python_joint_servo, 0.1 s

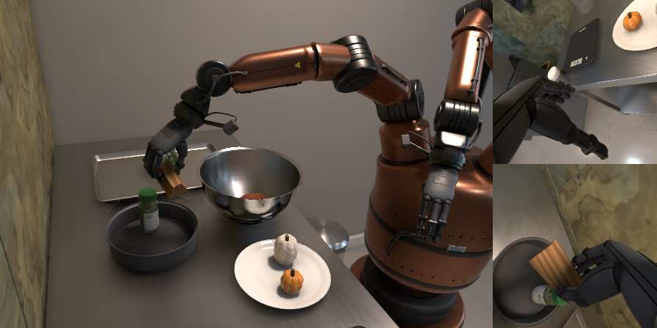R joints 6 56 -70 53 -126 -47 142, 569 -581 182, -10 -11 -99, 89 -45 -4, 26, tips 13 19 104, 18 59 105, 3 57 105, -10 55 102. L joints -88 59 -63 118 48 14 -2, 422 -78 140, 0 0 -100, -100 0 0, 81, tips 13 10 103, 18 -89 104, 3 -89 105, -11 -90 102. Torso joints 170. Camera 1158 -184 590, -82 -32 -47, -39 92 6
right.servo_j([0.111, 0.974, -1.229, 0.921, -2.203, -0.814, 2.485])
right.gripper.move(0.026)
right.move_thumb(0.013, 0.019, 0.104)
right.move_index(0.018, 0.059, 0.105)
right.move_middle(0.003, 0.057, 0.105)
right.move_ring(-0.010, 0.055, 0.102)
left.servo_j([-1.543, 1.035, -1.095, 2.067, 0.832, 0.242, -0.038])
left.gripper.move(0.081)
left.move_thumb(0.013, 0.010, 0.103)
left.move_index(0.018, -0.089, 0.104)
left.move_middle(0.003, -0.089, 0.105)
left.move_ring(-0.011, -0.090, 0.102)
torso.move(0.170)

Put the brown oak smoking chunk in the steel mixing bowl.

right.servo_j([-0.032, 0.878, -1.308, 1.107, -2.277, -0.839, 2.409])
right.gripper.move(0.012)
right.move_thumb(0.014, 0.036, 0.100)
right.move_index(0.017, 0.048, 0.103)
right.move_middle(0.003, 0.054, 0.104)
right.move_ring(-0.010, 0.053, 0.101)
